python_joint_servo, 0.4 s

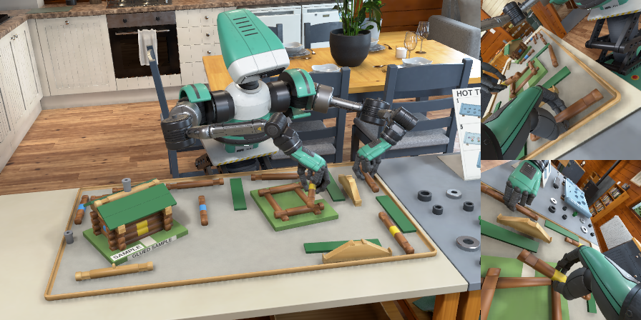R joints 116 30 -84 77 99 -65 -9, 653 -29 907, 1 -2 -100, 55 83 -1, 15, tips 15 32 124, 23 61 126, 6 62 125, -10 43 56, -22 42 51. L joints 88 52 -53 84 111 -99 -73, 549 234 841, 1 0 -100, 29 96 0, 15, tips 15 -32 124, 24 -62 125, 7 -63 125, -10 -43 56, -22 -42 51. Torso joints 104. Base. Camera 1822 -694 1627, -85 32 -42, 37 93 -4
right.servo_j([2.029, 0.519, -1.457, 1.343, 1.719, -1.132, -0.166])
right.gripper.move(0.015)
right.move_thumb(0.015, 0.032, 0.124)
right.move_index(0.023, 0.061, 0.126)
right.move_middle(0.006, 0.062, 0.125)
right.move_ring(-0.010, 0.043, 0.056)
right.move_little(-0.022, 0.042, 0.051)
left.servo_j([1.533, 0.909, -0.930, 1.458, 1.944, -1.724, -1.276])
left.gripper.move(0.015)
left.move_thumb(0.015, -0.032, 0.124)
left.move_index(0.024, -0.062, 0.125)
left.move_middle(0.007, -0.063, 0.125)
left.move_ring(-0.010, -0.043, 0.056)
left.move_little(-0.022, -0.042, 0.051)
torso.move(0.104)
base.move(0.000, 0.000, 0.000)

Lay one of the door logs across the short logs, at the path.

right.servo_j([1.985, 0.533, -1.406, 1.354, 1.868, -1.209, -0.488])
right.gripper.move(0.000)
right.move_thumb(0.017, 0.052, 0.118)
right.move_index(0.022, 0.051, 0.122)
right.move_middle(0.006, 0.054, 0.122)
right.move_ring(-0.011, 0.042, 0.056)
right.move_little(-0.022, 0.042, 0.050)
left.servo_j([1.533, 0.910, -0.929, 1.460, 1.945, -1.724, -1.275])
left.gripper.move(0.000)
left.move_thumb(0.016, -0.050, 0.119)
left.move_index(0.023, -0.054, 0.122)
left.move_middle(0.006, -0.054, 0.121)
left.move_little(-0.021, -0.041, 0.051)
